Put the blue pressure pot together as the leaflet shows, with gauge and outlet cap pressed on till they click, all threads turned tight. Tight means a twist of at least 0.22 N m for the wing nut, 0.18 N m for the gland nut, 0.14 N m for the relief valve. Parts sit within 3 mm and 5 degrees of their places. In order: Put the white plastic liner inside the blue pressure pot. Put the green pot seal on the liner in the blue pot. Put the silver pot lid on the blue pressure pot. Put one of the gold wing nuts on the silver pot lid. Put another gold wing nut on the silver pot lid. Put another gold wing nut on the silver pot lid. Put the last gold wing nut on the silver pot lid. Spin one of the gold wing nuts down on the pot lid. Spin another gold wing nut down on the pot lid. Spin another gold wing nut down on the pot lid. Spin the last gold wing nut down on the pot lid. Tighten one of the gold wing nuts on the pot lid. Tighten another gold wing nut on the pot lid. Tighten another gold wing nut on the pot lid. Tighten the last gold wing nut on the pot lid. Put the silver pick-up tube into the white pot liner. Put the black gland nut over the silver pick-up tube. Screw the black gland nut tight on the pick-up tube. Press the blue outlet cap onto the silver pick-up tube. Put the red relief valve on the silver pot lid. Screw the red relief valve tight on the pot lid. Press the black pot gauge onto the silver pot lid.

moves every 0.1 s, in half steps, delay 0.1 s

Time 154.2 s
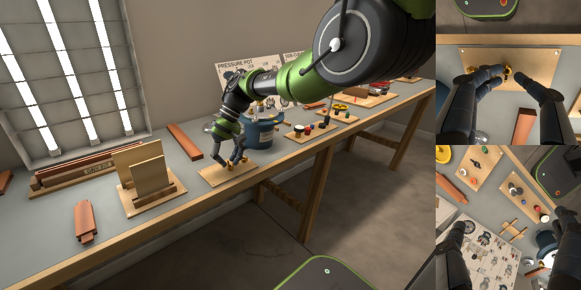C530 R613551470500600500485500401126t500420642i512579644m488579644e642511374 L507601385507600503412507453017t500518645i512483647m488483646e548511317

L500520498
L500512498t500496500i500505500m500504500
L500506498t500495500i500506500
L500504498t500495500m500504500
Lt500498500m500505500
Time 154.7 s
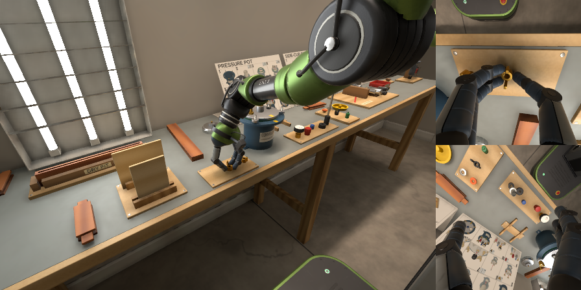C530 R613551470500600500485500401126t500420642i512579644m488579644e642511374 L507604384507600503412507453011t500515646i512487647m488486647e548511318

L500502498500502500500t500498499i500503498m500502499
Lt500493497i500507497m500505498
Lt500488495i500510496m500508497
Lt500487495i500511496m500509497
L500500498t500488495
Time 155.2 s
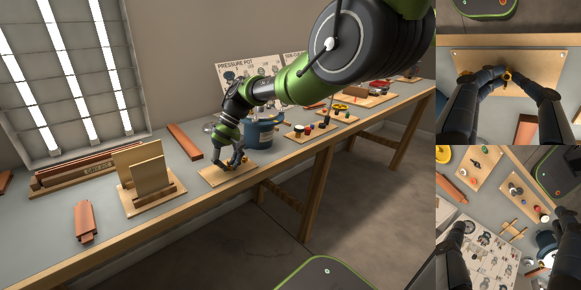C530 R613551470500600500485500401126t500420642i512579644m488579644e642511374 L507605384507600503412507454008t500513645i512488647m488488646e548511319

hold
Lm500509496
L500488498
L500468498
L500444498
L502422498
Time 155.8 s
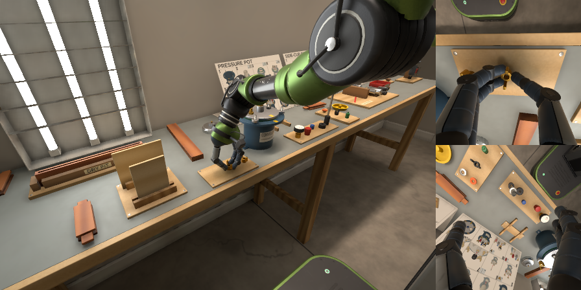C530 R613551470500600500485500401126t500420642i512579644m488579644e642511374 L506603384507600503412507454007t500512645i512488647m488488646e548511318

L502400498
L502380498
L502368500
L503360506500498500500
L507370527502496500500
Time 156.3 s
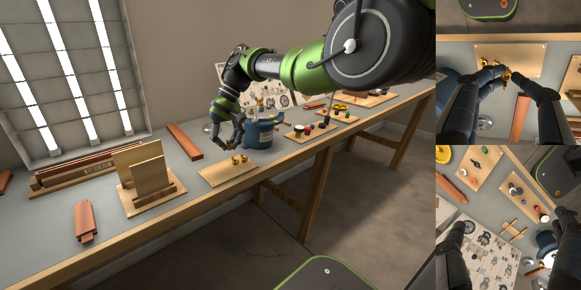C530 R613551470500600500485500401126t500420642i512579644m488579644e642511374 L506579384506600503412507454007t500512645i512488646m488488646e551511311

L515390561502494498500
L524422594504492498500
L529454620504490496500
L532480633504488496500
L533492637506488495500
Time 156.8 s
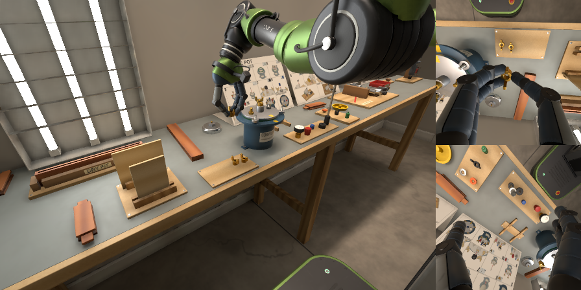C530 R613551470500600500485500401126t500420642i512579644m488579644e642511374 L510561398507600506414509450007t500512645i512488646m488488646e547511322

L533494637506488497500
L533496637506488497500
L532500627508478497500
L528508610508464495500
L520518576508444495500
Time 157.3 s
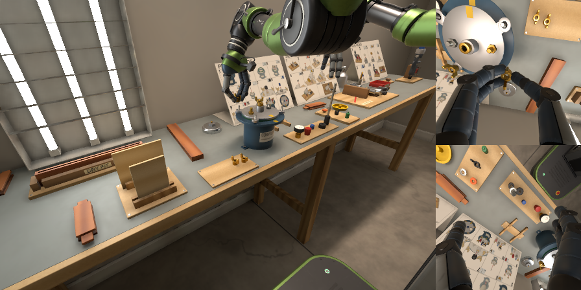C530 R613551470500600500485500401126t500420642i512579644m488579644e642511374 L517561427508599510420512442007t500512645i512488646m488488646e543504347

L512524541504430498500
L505526512502426500500
L500522496498436500500
L497514492498452500500
hold
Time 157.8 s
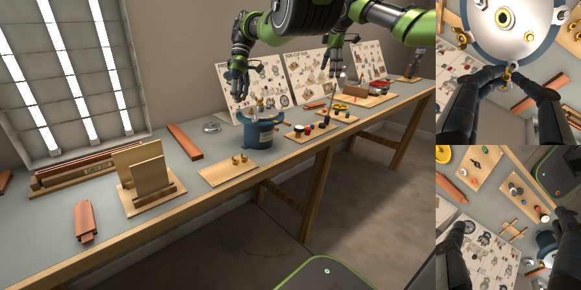C530 R613551470500600500485500401126t500420642i512579644m488579644e642511374 L519566437504599515453515413007t500512645i512488646m488488646e541498360

hold
L500500496
hold
hold
hold
hold
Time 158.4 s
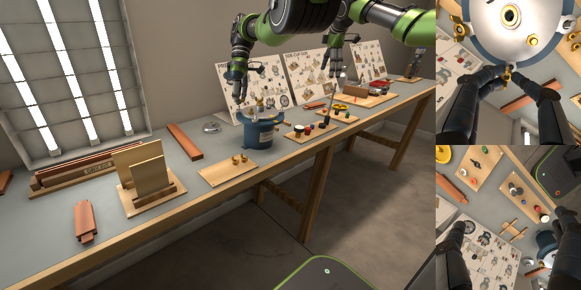C530 R613551470500600500485500401126t500420642i512579644m488579644e642511374 L519567437502599515464514408007t500512645i512488646m488488646e541498361

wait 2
L502502496
L501504494498500500500
L501506494
hold
L500508498496498498500
L500516498492496499500
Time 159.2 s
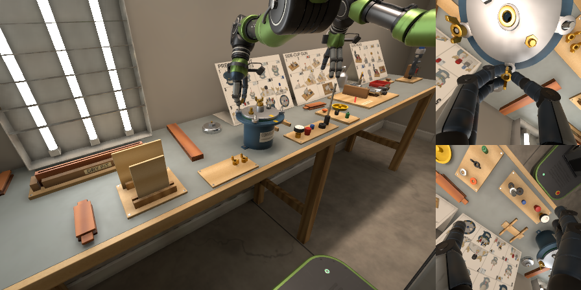C530 R613551470500600500485500401126t500420642i512579644m488579644e642511374 L519568436502599514464513408007t500512645i512488646m488488646e541498361

L500522498488496497500
L500522498488496497500
L500516498
L500508498496498500500
hold
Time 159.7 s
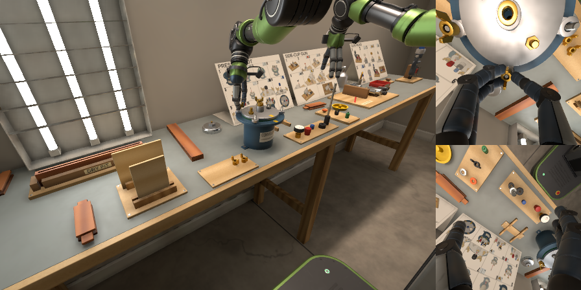C530 R613551470500600500485500401126t500420642i512579644m488579644e642511374 L519572436503600506466507406007t500512645i512489646m488488646e539493367

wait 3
L502500496t500495498i500505498m500505498
L502498496t500499500i500501500m500500501
Lt500501500i500498500m500498500
L502494496t500503500i500497500m500497500
L502480496510504501500t500504500i500496500m500497500
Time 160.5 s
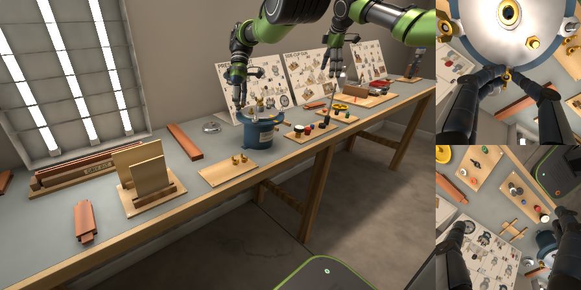C530 R613551470500600500485500401126t500420642i512579644m488579644e642511374 L519572436503600506467507406009t500513645i512488647m488486647e540493367

L502462496518512502500t500500499i500501500m500501500
L499448494520534502500t500501500i500498500m500500499
L499444486516552502500t500501500i500498500m500500499
L491456453506556501500t500502501i500497500m500499500
L485474415498546502500
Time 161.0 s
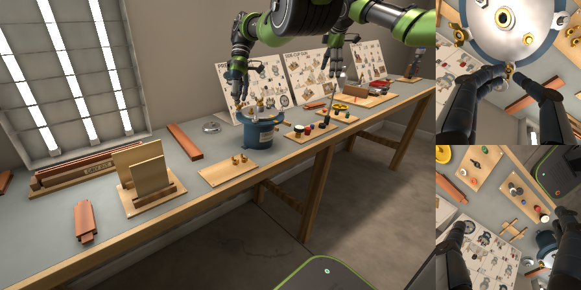C530 R613551470500600500485500401126t500420642i512579644m488579644e642511374 L519564436504599515452515413014t500516645i512485647m488485646e542499358

L479488382492534503500m500499501
L478496366490526503500t500501500
L477500358490520503500
L479506359490518503500
L480526367490516503500
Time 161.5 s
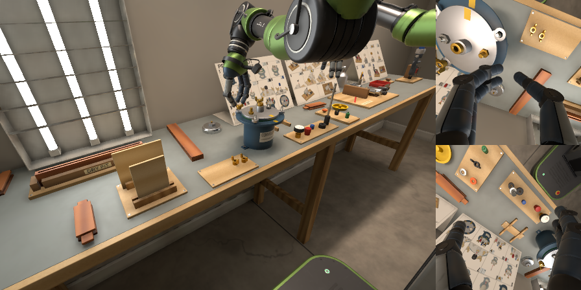C530 R613551470500600500485500401126t500420642i512579644m488579644e642511374 L515561414506599511431512429017t500518645i512483647m488483647e544508336

L482554385492516503500
L487588417
L493614452496506500500
L498624478
L499620490
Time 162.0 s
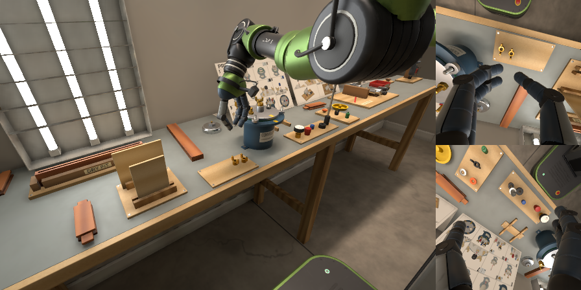C530 R613550470500600500485500401126t500420642i512579644m488579644e642511374 L511577392506600505424507435018t500518645i512483647m488483647e548511319

L502598496
L502574496
L502544498
hold
hold
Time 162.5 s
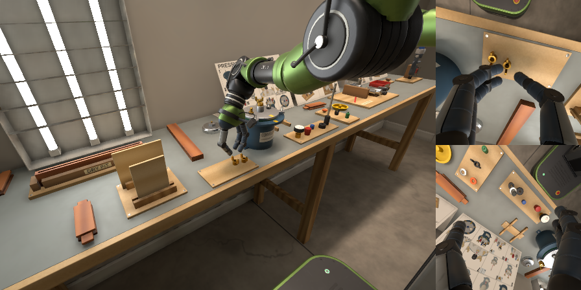C530 R613551470500600500485500401126t500420642i512579644m488579644e642511374 L511594391506600504424507435018t500518645i512483647m488483647e547510322

hold
hold
L500514500500504500500
L502528500
L502536500500506500500
L502538500500506502500
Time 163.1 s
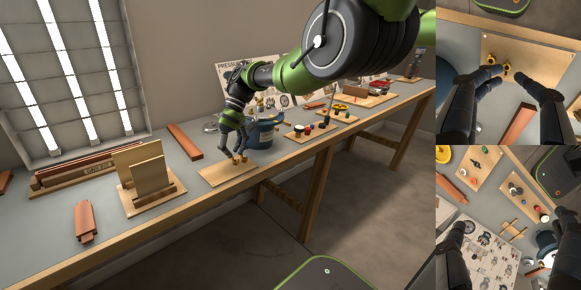C530 R613551470500600500485500401126t500420642i512579644m488579644e642511374 L511598392506600504423507436018t500518645i512483647m488483647e547510324

L502534500
L502528500
L500518498
L500510498t500496500i500504500m500504500
L500508496t500495500i500505500m500505500
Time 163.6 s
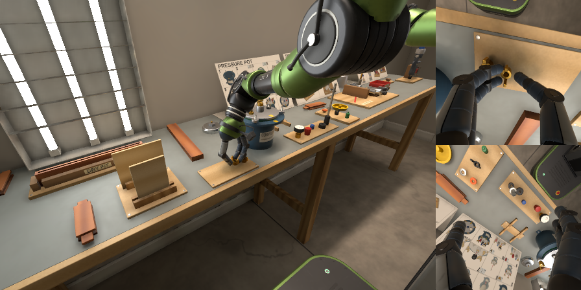C530 R613551470500600500485500401126t500420642i512579644m488579644e642511374 L511604392505600504422506438018t500518645i512483647m488483647e546510326

Li500505500m500505500
Lt500495500i500505500m500505500
L500502496t500498499i500503499m500502499
Lt500493497i500506497m500506497
Lt500489494i500510495m500509495
Lt500488495m500510496
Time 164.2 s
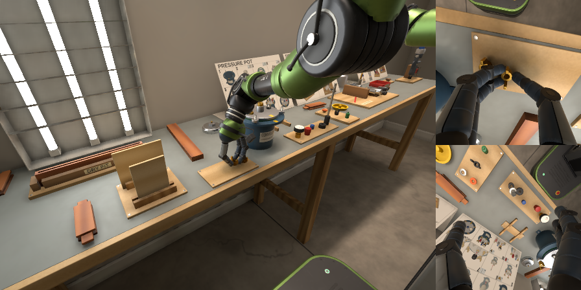C530 R613551470500600500485500401126t500420642i512579644m488579644e642511374 L511605392505600504422506438009t500513645i512487647m488487647e546510326

L500500498
hold
hold
L500478498
L500456498
L500430498
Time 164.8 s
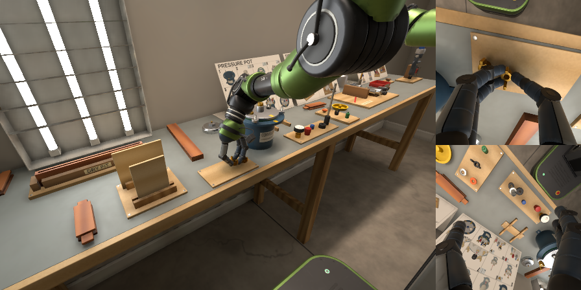C530 R613551470500600500485500401126t500420642i512579644m488579644e642511374 L511604392505600504422506438007t500512645i512488646m488488646e546510326

L502414498
L502392500
L502376500
L504364502
L513362507500502498500
